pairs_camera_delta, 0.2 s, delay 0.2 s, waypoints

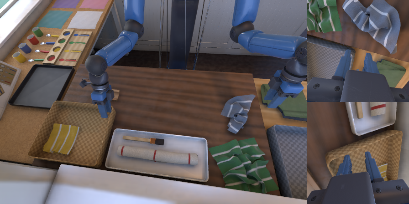R -216 48 686, 0 84 55, -15 54 -83, 33. L 476 -3 607, 4 65 76, 13 -75 64, 33. Base. Camera 1540, -6 -49 -87

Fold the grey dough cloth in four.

R: position x=-2 y=+2 z=+1 rotation rx=+0.0 ry=+0.1 rz=+0.0 | L: position x=-1 y=+0 z=+0 rotation rx=+0.6 ry=-0.6 rz=+0.1 | base forward=-12 left=+110 turn_left=+0.0
